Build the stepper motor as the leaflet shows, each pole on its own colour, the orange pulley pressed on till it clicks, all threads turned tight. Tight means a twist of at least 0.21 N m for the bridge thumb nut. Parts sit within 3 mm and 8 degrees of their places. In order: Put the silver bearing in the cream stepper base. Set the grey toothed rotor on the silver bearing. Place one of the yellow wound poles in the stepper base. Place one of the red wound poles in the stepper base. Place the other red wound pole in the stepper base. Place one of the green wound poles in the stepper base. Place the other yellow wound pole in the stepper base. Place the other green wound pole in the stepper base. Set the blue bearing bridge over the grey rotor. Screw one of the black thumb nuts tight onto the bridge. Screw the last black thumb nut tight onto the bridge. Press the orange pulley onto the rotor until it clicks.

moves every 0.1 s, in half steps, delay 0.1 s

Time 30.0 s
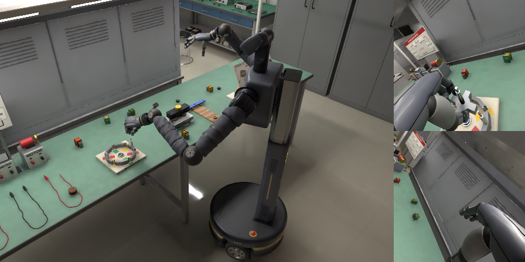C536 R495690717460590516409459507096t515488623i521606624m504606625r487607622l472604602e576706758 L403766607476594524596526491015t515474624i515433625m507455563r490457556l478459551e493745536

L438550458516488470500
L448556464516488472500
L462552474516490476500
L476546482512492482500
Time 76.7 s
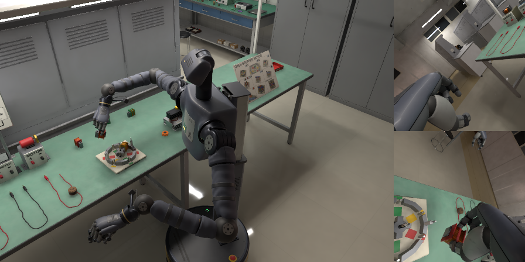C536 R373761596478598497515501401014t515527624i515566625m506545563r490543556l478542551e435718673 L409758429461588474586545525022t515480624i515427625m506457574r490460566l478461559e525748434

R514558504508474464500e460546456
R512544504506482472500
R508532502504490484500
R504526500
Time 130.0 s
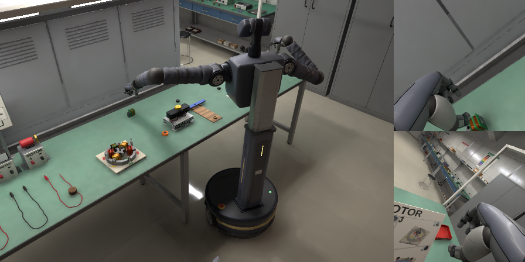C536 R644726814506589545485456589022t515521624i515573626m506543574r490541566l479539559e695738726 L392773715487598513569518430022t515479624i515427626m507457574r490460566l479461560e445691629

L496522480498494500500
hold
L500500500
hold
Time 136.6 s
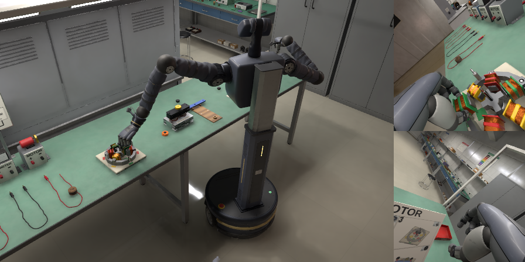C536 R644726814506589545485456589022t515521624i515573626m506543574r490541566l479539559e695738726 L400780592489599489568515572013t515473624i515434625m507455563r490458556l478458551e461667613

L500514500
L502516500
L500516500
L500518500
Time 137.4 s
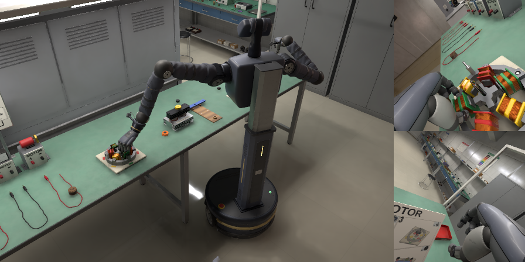C536 R644725814506589545485456589022t515521624i515573626m506543574r490541566l479539559e695738726 L400789591490599490568514572013t515473624i515434625m507455563r490458556l478458551e458673613

L500516500
L500508500
Lt506461481i508539480r500499500
hold
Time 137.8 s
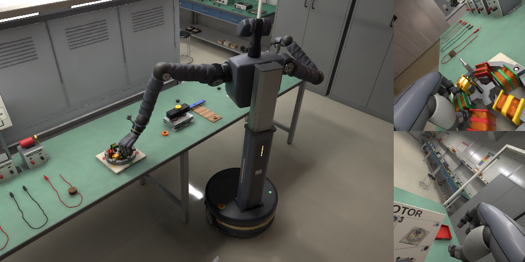C536 R644726814506589545485456589022t515521624i515573626m506543574r490541566l479539559e695738726 L400792591490599490568515572013t515473624i515434625m507455563r490458556l478458551e456676614

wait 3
L502500502
hold
hold
Lt502479494i504522493
L500498502t500501500i500501500
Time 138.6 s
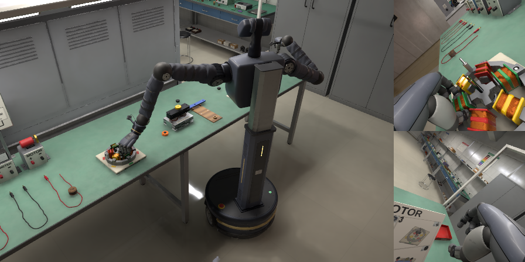C536 R644725814506589545485456589022t515521624i515573626m506543574r490541566l479539559e695738726 L400792591490599489568515572013t516473624i515434625m507455563r490457556l478458551e456676614

Lt500501500i500499500
Lt500502500i499498500
L500498500t501503500i500497500
L500496500t500506500i500495500m500501503r500501502l500501501
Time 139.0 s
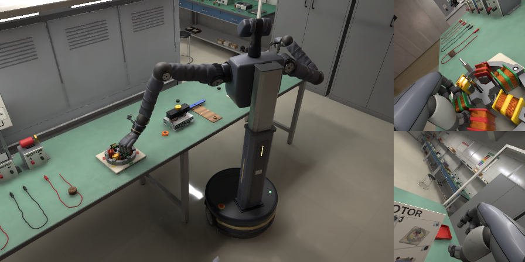C536 R644726814506589545485456589022t515521624i515573626m506543574r490541566l479539559e695738726 L400791592490599490568514572018t515476624i514431626m507455563r490457556l478458551e456676614

L500492500t500504500m500501506r500500504l501502505
L502486498i500499499m499500506r500501504l500501504
L502472498t499500500m499500506l501502504
L500458500m500500505r500503504l501501504
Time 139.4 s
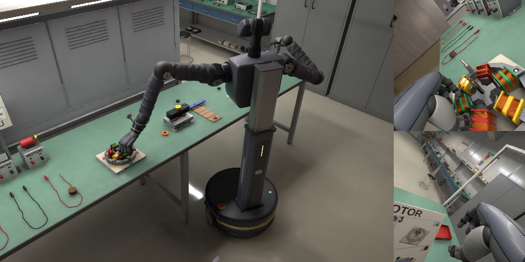C536 R644726814506589545485456589022t515521624i515573626m506543574r490541566l479539559e695738726 L400788592490599490568515572023t515480624i515427625m506456570r490458561l478460555e458673613

L500452500m500501503r500502504l501501504
L498454504500502500500t500499500m500500502r500501504
L482460520498510506500m500500502
L464464544496518510500
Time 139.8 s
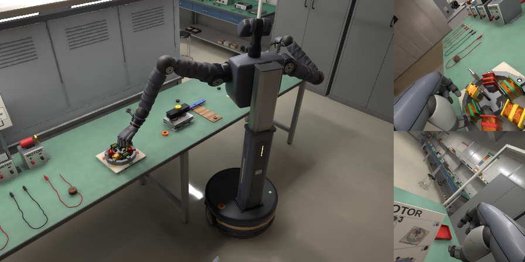C536 R644726814506589545485456589022t515521624i515573626m506543574r490541566l479539559e695738726 L398778594488599489570516569022t515480624i515427625m506457573r490460565l479461559e461666613

L462460566496524514500
L470454582496528516500
L482452590496530516500e514480498
L492452594494528514500
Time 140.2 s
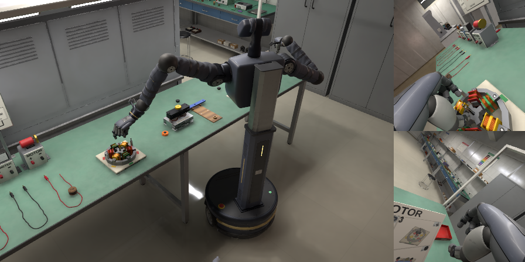C536 R644726814506589545485456589022t515521624i515573626m506543574r490541566l479539559e695738726 L391768610475596490580527553022t515479624i515427625m506457574r490460565l479461559e464662612

L498456596494528512500
L502458596496528512500
L508462596498526508500
L512464596498524506500
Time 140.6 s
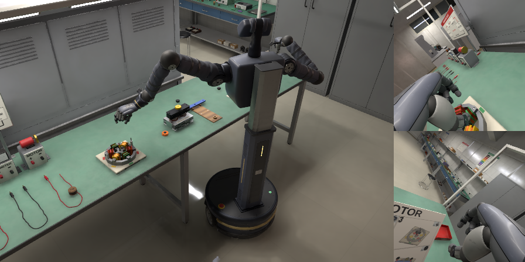C536 R644726814506589545485456589022t515521624i515573626m506543574r490541566l479539559e695738726 L392759632465593492587535535022t515479624i515427625m506457574r490460565l479461559e466659612

L516466598498524504500
L518468600500526502500e500488512
L520472598500524502500
L524474598500524502500
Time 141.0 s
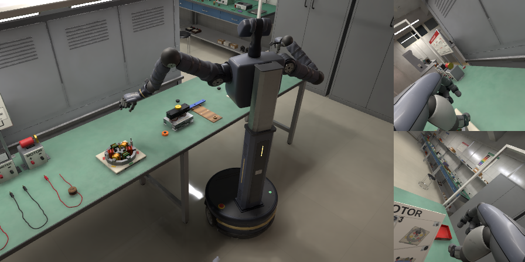C536 R644726814506589545485456589022t515521624i515573626m506543574r490541566l479539559e695738726 L395752651462592497590538520022t515479624i515427625m506457574r490460565l479461559e466658614

L526478598500522502500
L528482598500522502500
L532484600500522504500e476516518
L534488600500520504500e472522522
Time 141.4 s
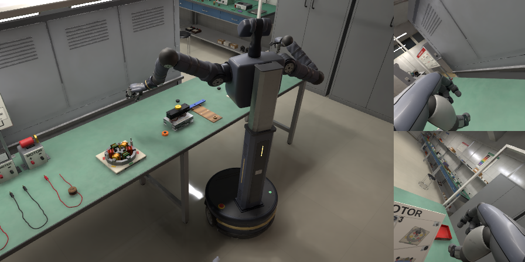C536 R644725814506589545485456589022t515521624i515573626m506543574r490541566l479539559e695738726 L402747676460592504592540502022t515479624i515427625m506457574r490460565l479461559e462660617

L536492598500520502500
L538496598498520502500
L540500596498520502500
L542506596498518502500
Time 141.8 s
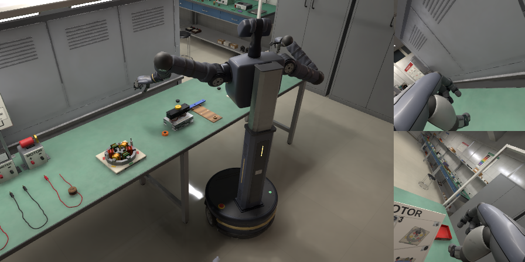C536 R644726814506589545485456589022t515521624i515573626m506543574r490541566l479539559e695738726 L411746698459591508590541488022t515479624i515427625m506457574r490460565l479461559e454670623

L544512596496518502500
L546518594494516502500
L546522588494514502500
L546526580494512504500
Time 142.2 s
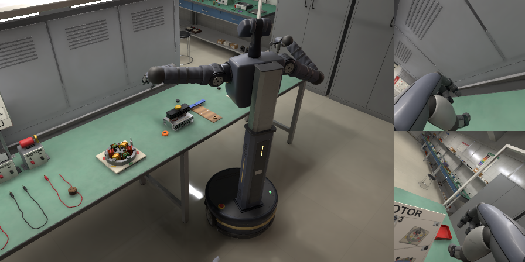C536 R644726814506589545485456589022t515521624i515573626m506543574r490541566l479539559e695738726 L421749719459591509588542476022t515479624i515427625m506457574r490460565l479461559e444699631

L548530576492512504500e502672564
L548534574490512506500e512632576
L542532564492510506500
L534528546494508506500
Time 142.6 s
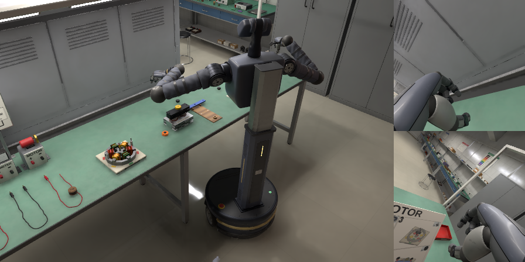C536 R644726814506589545485456589022t515521624i515573626m506543574r490541566l479539559e695738726 L430755732457590506584543467022t515479624i515427625m506457574r490460565l479461559e445725642

L520516524
hold
L500500500500500500500
L500500500
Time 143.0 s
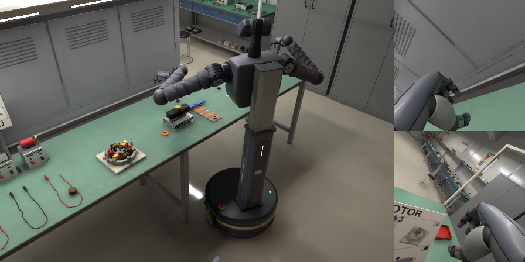C536 R644725814506589545485456589022t515521624i515573626m506543574r490541566l479539559e695738726 L433758737455589506582544464022t515479624i515427625m506457574r490460565l479461559e447733649

hold
Lt500502501i501497501m500500502
Lt500511502i502488502m499497517
Lt500522501i505477501m498478540
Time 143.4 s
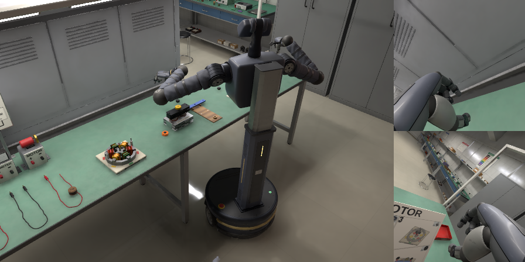C536 R644726814506589545485456589022t515521624i515573626m506543574r490541566l479539559e695738726 L433758737455589506582544464025t515481625i515425626m506457576r490460565l479461559e447733649

Lt500527499i505474499m499455544
Lt500521497i506483498m501447530
Li504491498m502462509
Lm501479501
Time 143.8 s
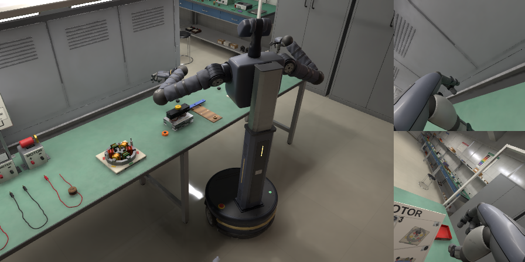C536 R644726814506589545485456589022t515521624i515573626m506543574r490541566l479539559e695738726 L433758737455589506582544464095t515511624i522398625m506403626r490460565l479461559e447733649

hold
Lm500496500
L502500506500504500500t500489501i501507501m500508500
L504500524500512498500t500484501i501512501m500511500
